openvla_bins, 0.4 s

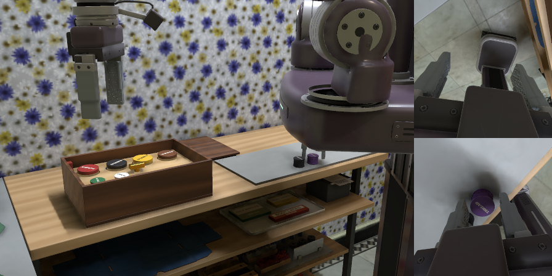R 340 50 1340, 1 96 29, 97 7 -25, 48. L -167 -56 683, 1 96 29, 15 -29 95, 94. Camera 484, -1 -96 -29

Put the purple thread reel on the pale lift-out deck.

127 133 130 128 128 128 131 128 128 128 128 128 128 255
